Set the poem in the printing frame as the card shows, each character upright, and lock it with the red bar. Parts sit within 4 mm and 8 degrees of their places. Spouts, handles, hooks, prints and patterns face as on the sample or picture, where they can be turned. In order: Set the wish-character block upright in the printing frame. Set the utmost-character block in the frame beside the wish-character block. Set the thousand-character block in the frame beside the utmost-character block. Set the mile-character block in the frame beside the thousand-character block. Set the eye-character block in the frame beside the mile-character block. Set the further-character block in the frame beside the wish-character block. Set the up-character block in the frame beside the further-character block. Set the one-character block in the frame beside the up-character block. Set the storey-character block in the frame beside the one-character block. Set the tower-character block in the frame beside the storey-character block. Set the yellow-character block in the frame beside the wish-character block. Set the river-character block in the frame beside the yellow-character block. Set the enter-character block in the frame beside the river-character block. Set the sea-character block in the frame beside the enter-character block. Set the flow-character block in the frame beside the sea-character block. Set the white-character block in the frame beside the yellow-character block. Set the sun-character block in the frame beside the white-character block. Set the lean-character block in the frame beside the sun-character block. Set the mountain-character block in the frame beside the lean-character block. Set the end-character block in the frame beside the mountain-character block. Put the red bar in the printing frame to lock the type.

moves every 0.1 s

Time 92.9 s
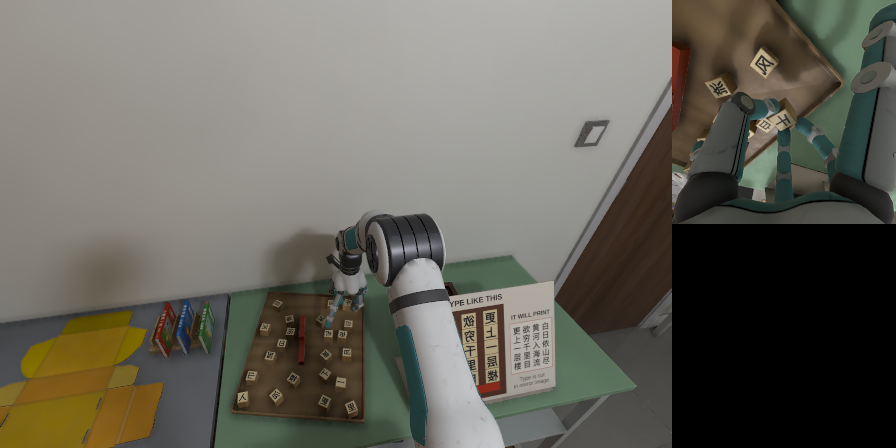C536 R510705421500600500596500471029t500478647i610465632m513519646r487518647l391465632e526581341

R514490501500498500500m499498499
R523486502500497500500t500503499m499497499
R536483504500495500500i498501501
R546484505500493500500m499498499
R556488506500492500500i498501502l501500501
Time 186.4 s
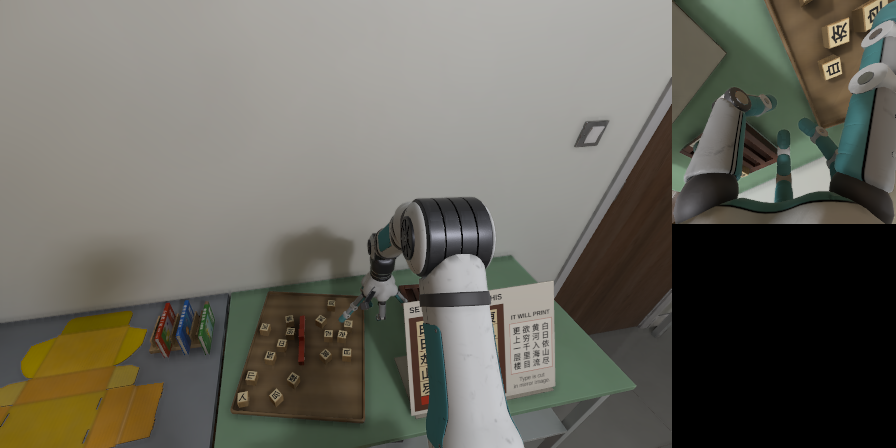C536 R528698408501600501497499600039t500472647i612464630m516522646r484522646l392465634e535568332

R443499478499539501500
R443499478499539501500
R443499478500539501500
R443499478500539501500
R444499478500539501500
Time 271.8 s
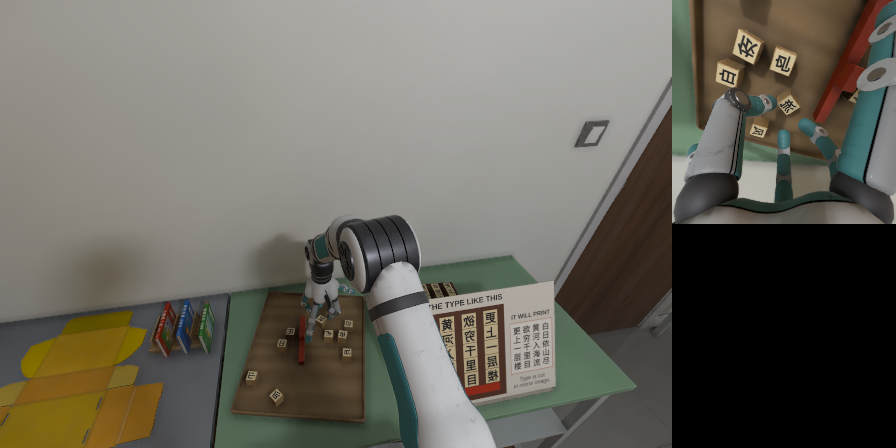C536 R489706413500600500419500559039t500473647i613464629m516522646r483522647l387464629e516580338

R499507499
R500503499
hold
hold
R502499500
hold
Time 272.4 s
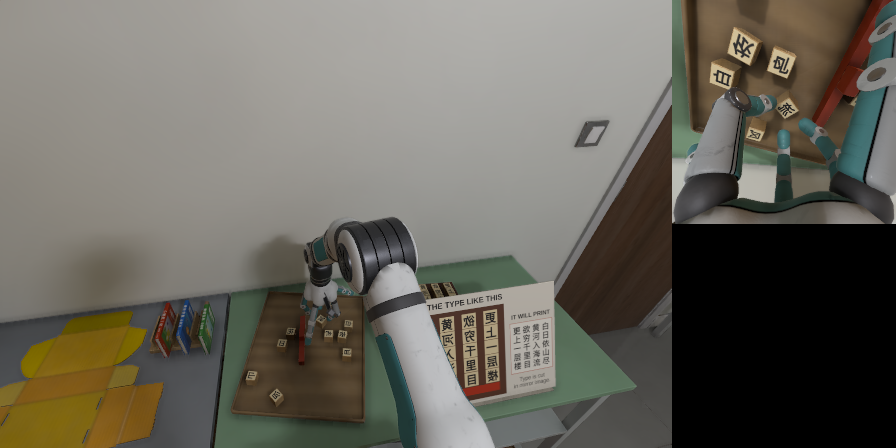C536 R489709413500600500418500558039t500473647i613464629m516523647r483522647l387464629e515581338

hold
R501499499
hold
R502499499
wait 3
R499502499
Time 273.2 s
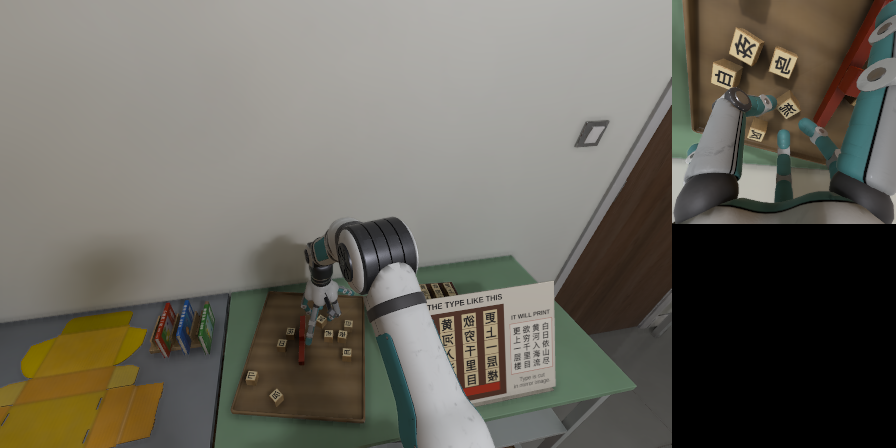C536 R489709413500600500418500558039t500473647i613464629m516523647r483522647l387464629e515581338

R497505498
R497508498
R498510499
R499510499
R500508499t500502500m499498500r501499500
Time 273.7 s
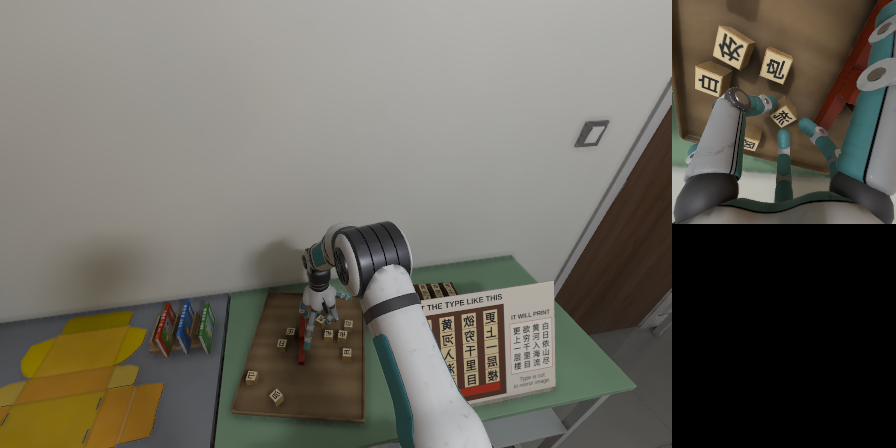C536 R487714413501600500418501558039t500473647i613464629m516523647r483522647l387464629e514584340

R501504500t500505500m497495500r503496500
R501502500t500505500
Rt500505500m497495500r503496500
Rt500501499m499498499r501499499
Rt500501499i499500501m499498499r501499499l502500502
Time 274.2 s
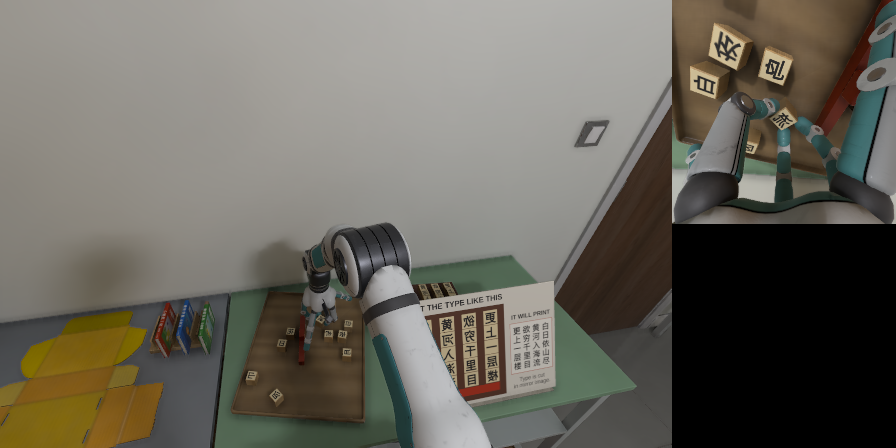C536 R487715413500600500418500558029t500478646i613464629m513518647r486519646l387464629e514585340

Ri498501502
Ri497501502l503501502
Ri498501502l501500501
Ri499500501
Rl501500501
Rt500502499i499500501r501498499l501500501
Rt500503499i497501503m499498499l502501501
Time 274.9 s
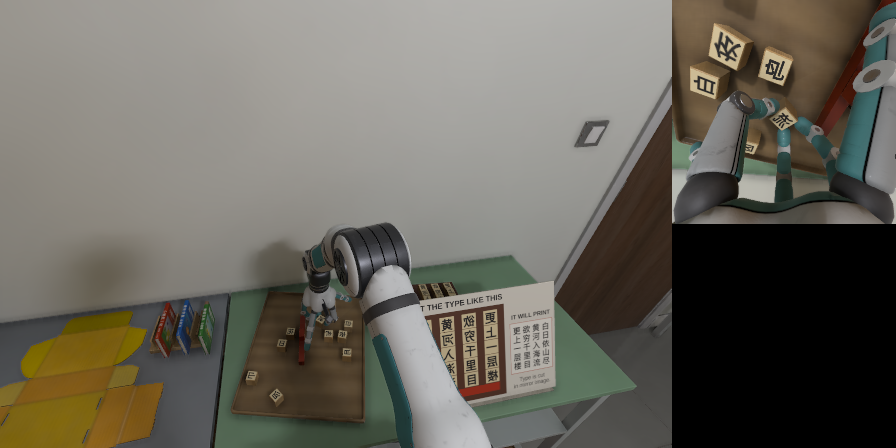C536 R487715413500600500418500558029t500478646i610464632m513518647r487518646l390464632e514585340

R501498499i495501504l502501502
R501496499i496501503l503501503
R501494499i499500501r501498499l505502504
R501489499i498501501l502501502
R501483499l501501501
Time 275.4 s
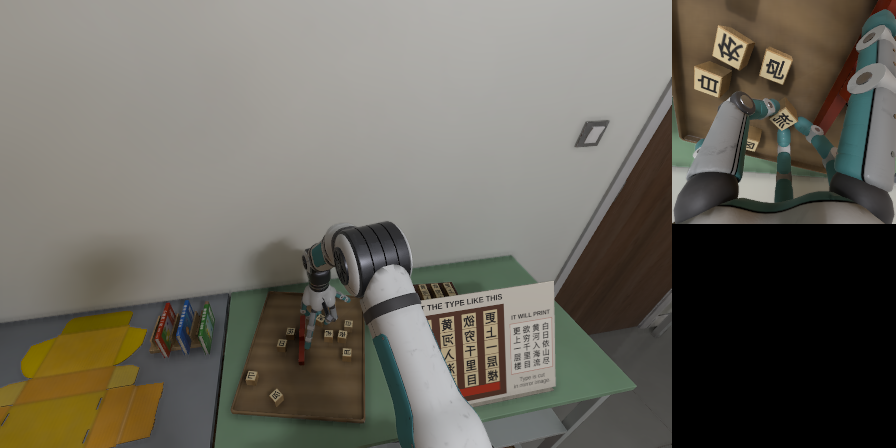C536 R487714413500600500418500558028t500478646i606465635m513518647r487518646l394466635e514584339

R501480500i499501501l501500501
R501482499i498501502l501500500
R501487499
R501492499i498500501l499500499
hold
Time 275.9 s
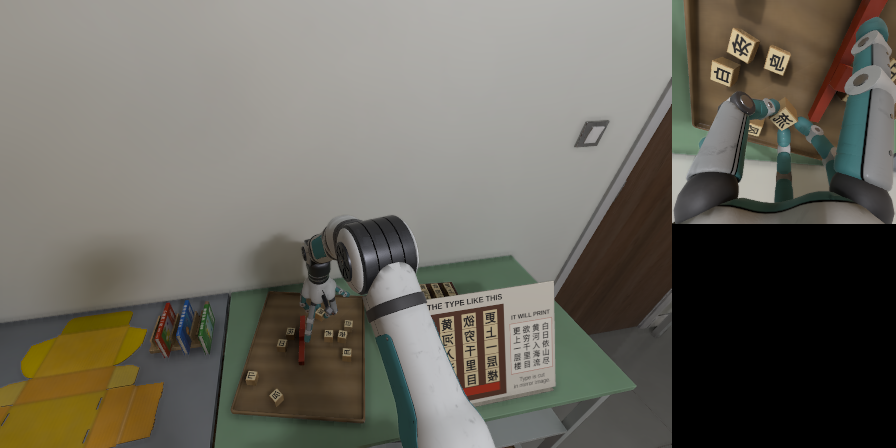C536 R487705413500600500418500558028t500478646i602467638m513518647r487518646l398467638e515580337

R501497500
Ri499500500
hold
R502499499
R503498499500501501500
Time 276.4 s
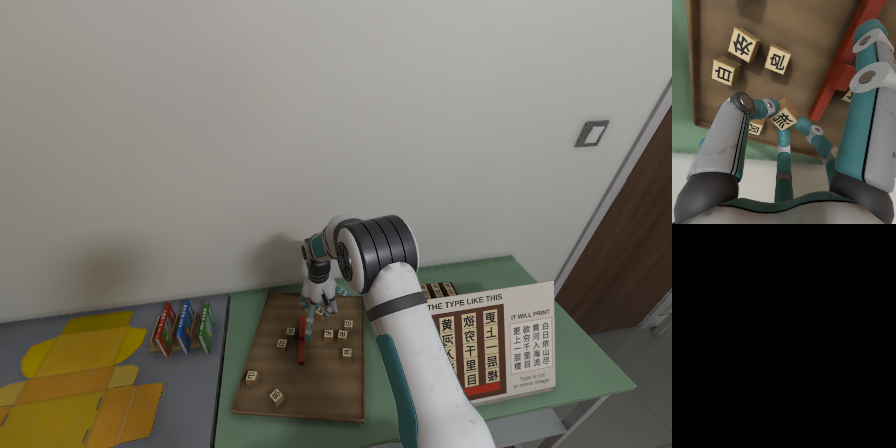C536 R487705413500600500418500558028t500478646i601467638m513518647r487518646l397467638e515580337

R505495499500503501500
R510490499500507500500
R518486500500513500500
R528484501500520500500
R536484501500527500500
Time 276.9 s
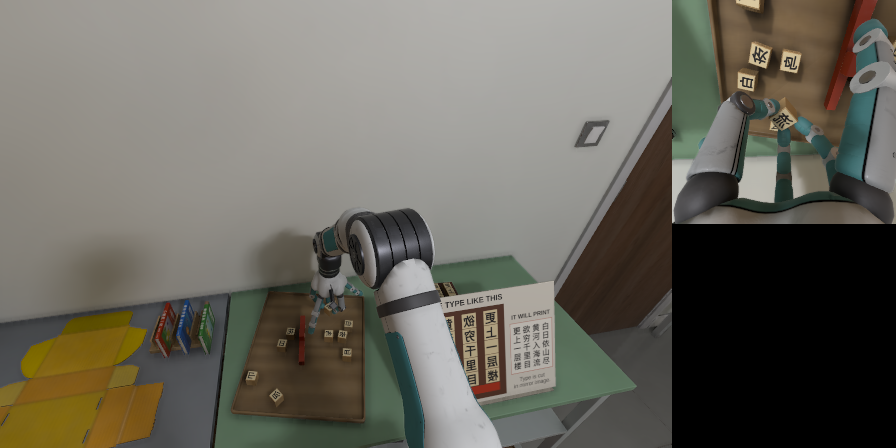C536 R497699413500600500435500576028t500478646i601467638m513518647r487518646l397467638e519575335

R543488501500532500500
R547493502500535500500
R549497502500536500500
R549499501500536500500
R549499501500537500500
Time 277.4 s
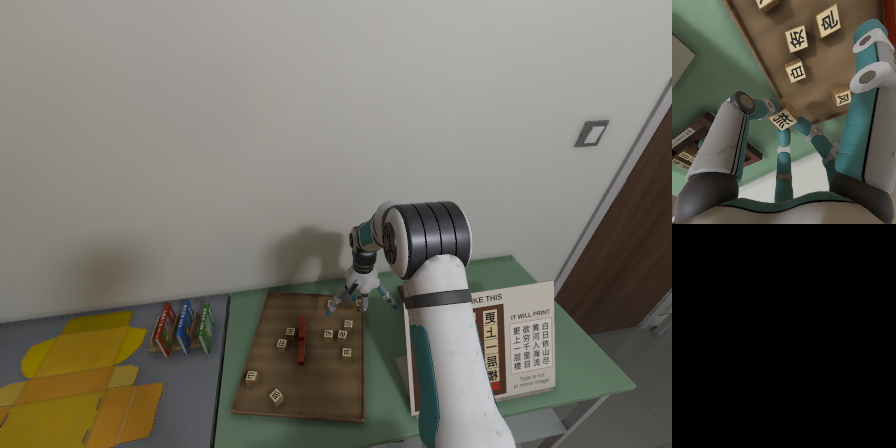C536 R518697414500600500488500599028t500478646i601467638m513518647r487518646l397467638e530571334

R548499502500537500500
R548499502500536500500
R549500501500536500500r501497499
R549499501500537500500
R548499501500537500500
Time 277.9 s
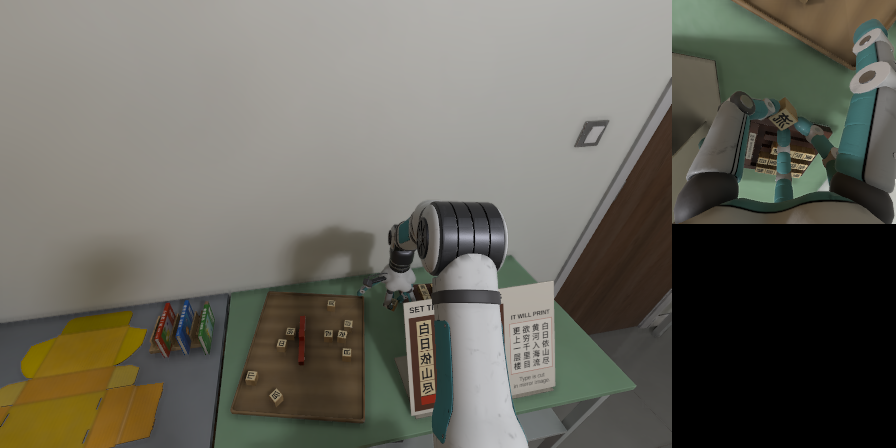C536 R547697416499600500559500581028t500478646i601467638m513518646r487518646l397467638e542571335

R548499501500536499500
R548500502500536499500
R547501502500536500500
R544503501500534500500
R538506501500529500500
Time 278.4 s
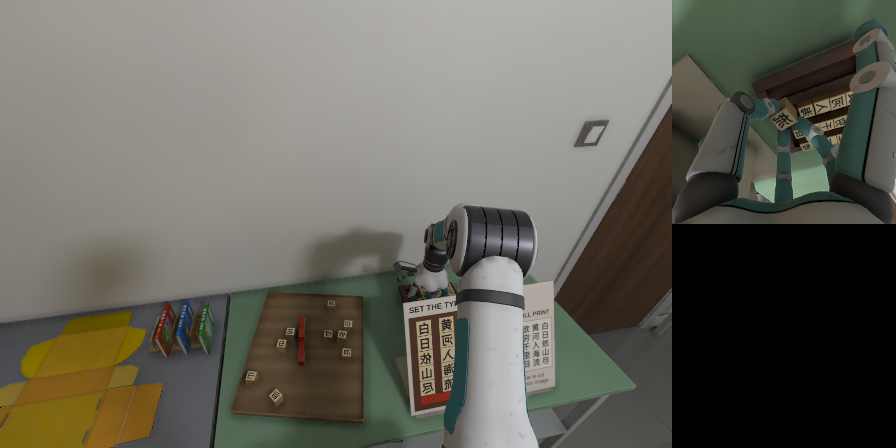C536 R571698417500600500596500529028t500478646i601467638m513518646r487518646l397467638e553574336

R531510500500524500500
R521513500500516500500
R512514500500510499500
R506514499
R502514499
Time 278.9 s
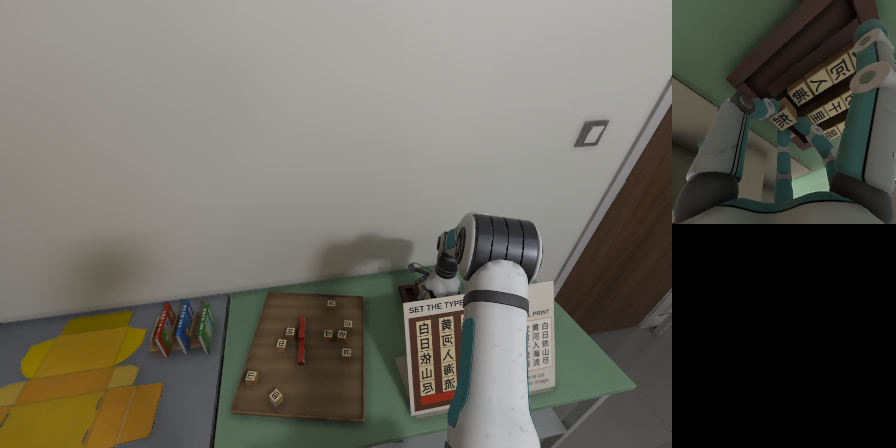C536 R579706417500600500600500507028t500478646i601467638m513518646r487518646l397467638e558580339

R500511500501500500500
R499508499
R500504499
R500501499
hold
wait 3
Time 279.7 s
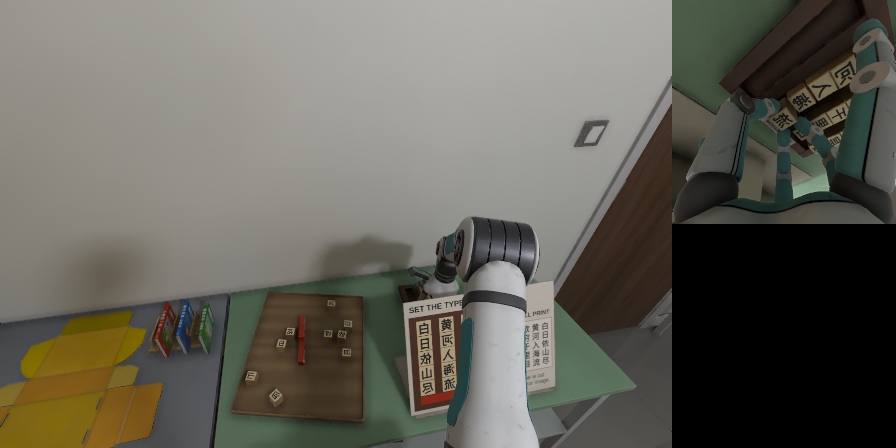C536 R579709417500600500600500507028t500478646i601467638m513518646r487518646l397467638e559582340

R499499499
hold
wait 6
R499500499500499500500
R499502499
R500503499
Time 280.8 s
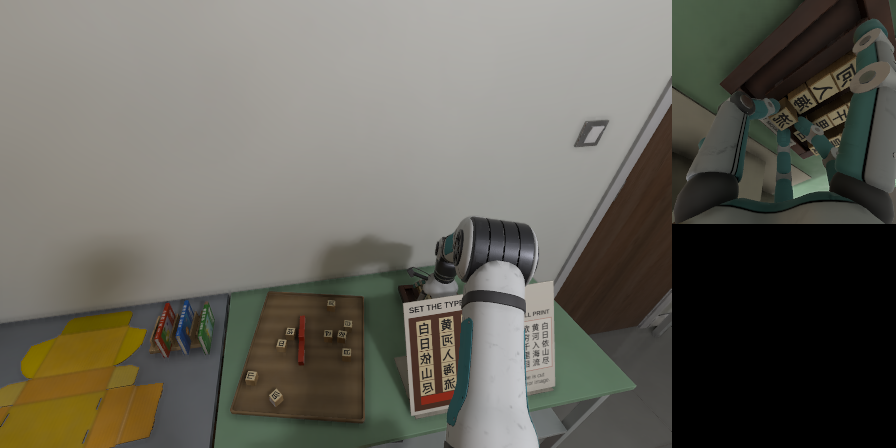C536 R579710417500600500600500508028t500478646i601467638m513518646r487518646l397467638e559583341

R500504500
R500505500
R500504501
R500502501
R500500501
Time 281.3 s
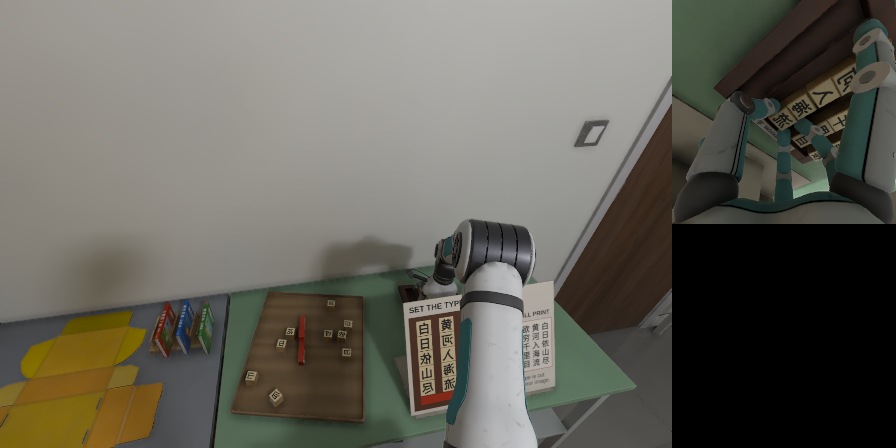C536 R579712418500600500600500508027t500478646i601467638m513517646r487518646l397467638e559585342

hold
R500499500
hold
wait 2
Rt500502500m500499500r500499500l498499499
R500498499t500501500m500501500r500499500l499500500
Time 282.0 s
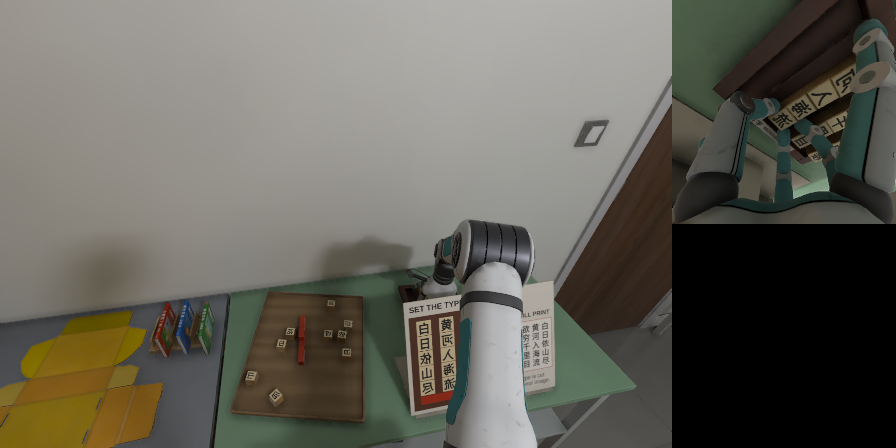C536 R579712419500600500600500508028t500478647i601467638m512517646r487518646l396466637e559585342

Rt500499500r500501500
Rm501501500r499501500
Rt500499500
R500497499
R499492499m501501500
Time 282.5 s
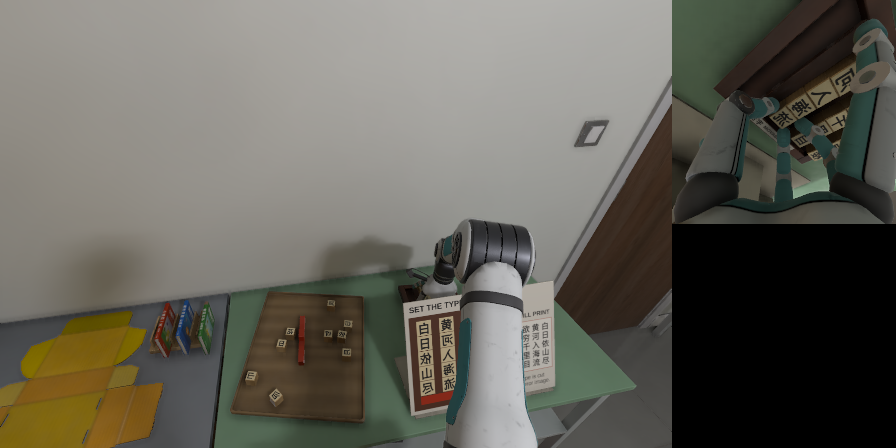C536 R579711418500600500600500508030t500477647i601467638m513518646r486519646l398467638e559584342

R498487499500499500500t500499500i501500500m501501500
R494482499500496500500t500496500i506498496m503504500r498503500l494498495
R488479497500493500500i508498494l492497493
R477477495500487500500i508498493
R465479494500480500500i506498495r499502500l493497494
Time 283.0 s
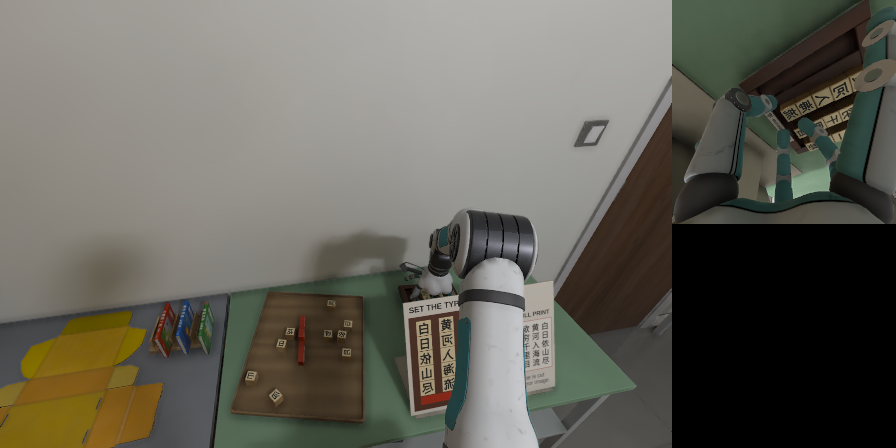C536 R573703418500600500598500519038t500473647i608465633m516522646r484521646l394466635e555578338

R452485492500472500500i504499497l493498494
R443490490500467500500i503499498
R438495489500465500500l497499497
R437498490500464500500
R437500489499463500500
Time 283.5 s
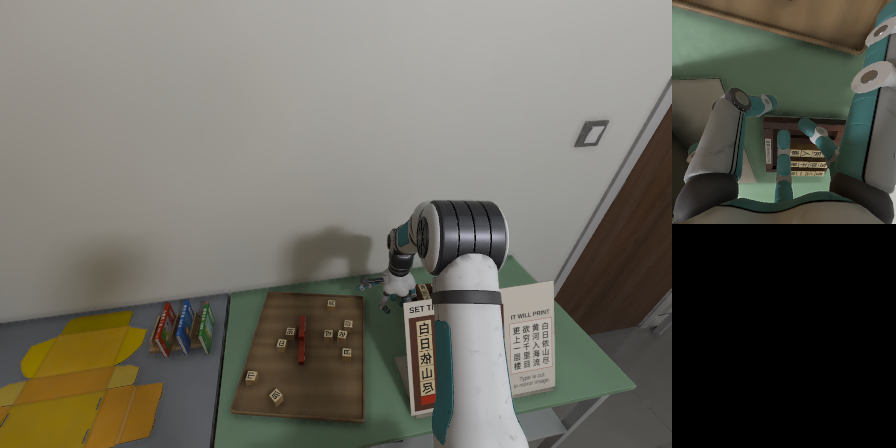C536 R541698413500600500566499575039t500473647i613463629m516522646r483522646l388464630e542570334

R438501489500463500500
R442506490500466501500
R449510491500470501500
R460514493500477501500
R472516495500483500500
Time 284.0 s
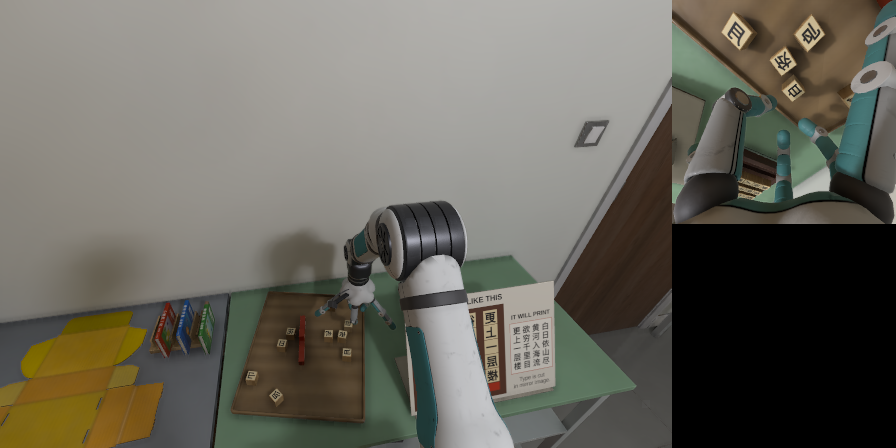C536 R515702408500600500520500598039t500473647i613463629m516522646r483522646l387463629e528571334

R485515497500490500500
R494513498500496501500
R498508499500499501500
R500503499
R501500499
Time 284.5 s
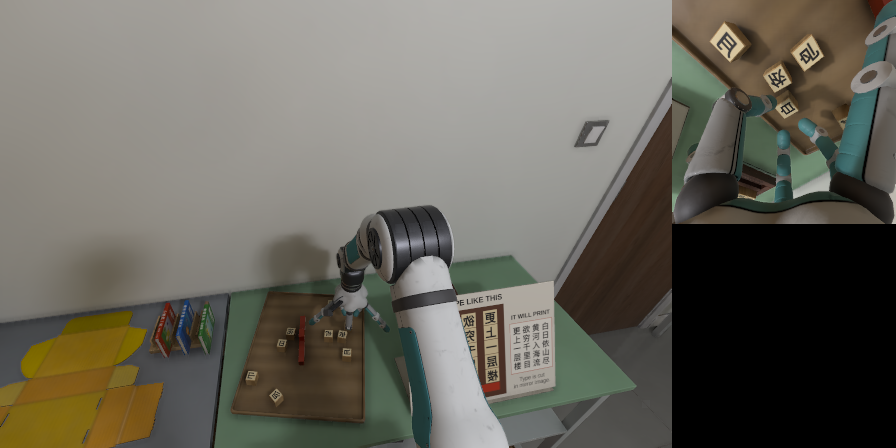C536 R510708408500600500510500599039t500473647i613463629m516522646r483522646l387463629e525574336

hold
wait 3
R502499500
hold
hold
hold
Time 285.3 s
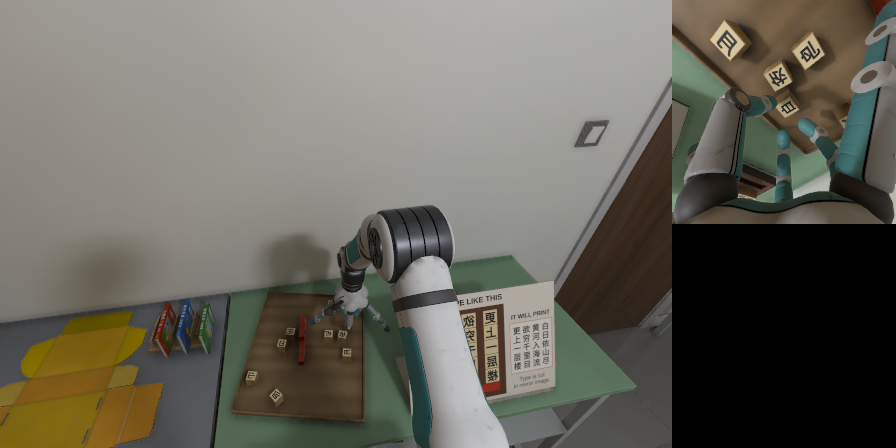C536 R511708408500600500511500599039t500473647i613463629m516522646r483522646l387463629e526574336

R501503501
R502506502
R502509503
R502510503
R501510501
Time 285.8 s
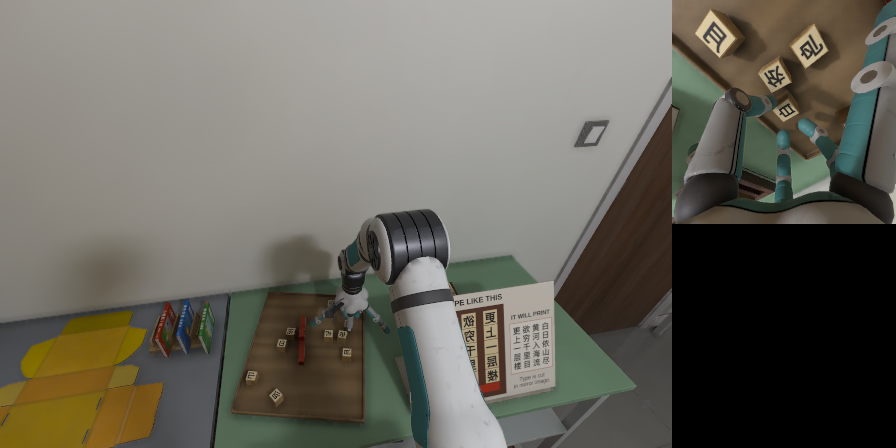C536 R511713409500600500511500599039t500473647i613463629m516522646r483522646l387463629e526577338

R501508500
R499504499
R498502498t500502500m499499500
R497500498t500505500m497496500r502497500
R497500498t500505500
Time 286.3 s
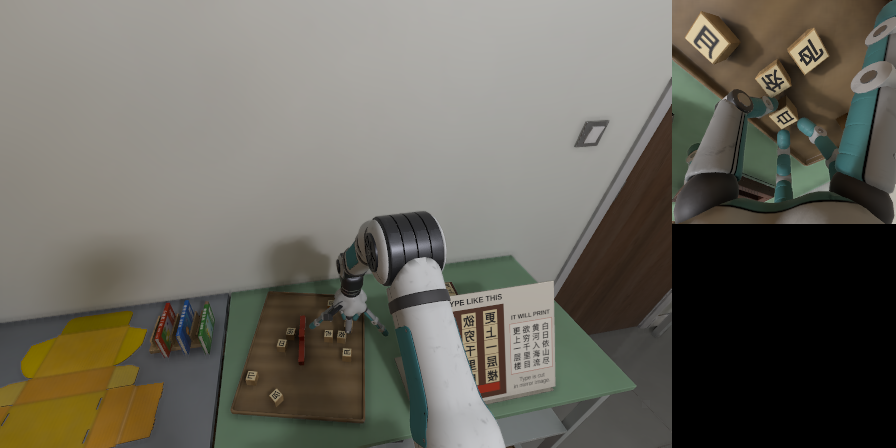C536 R510715409500600500511500599037t500475647i613463629m515521647r484522646l387463629e525579339

Rt500505500m497496500r503497501
Rm498497500r503497500
Rr503497500
R501499499t500501499i499500501m500499499r500500499l501500501
Rl502501502
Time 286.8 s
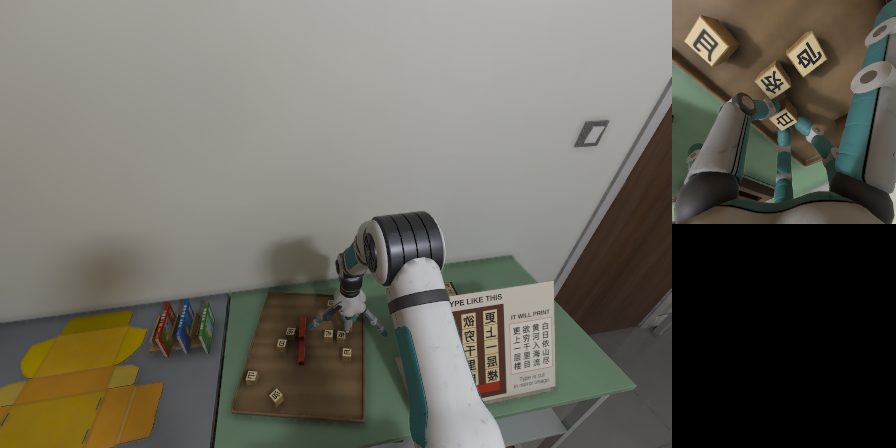C536 R510715409500600500511500599029t500478647i612463630m513518647r487519646l388463630e525579339

R501499499
Ri499501501r499500500
Rl502500501
Rt500502499i499500501m499499500r500499500l502500501
Rt500503499i497501502m499498499r501498499l503501503
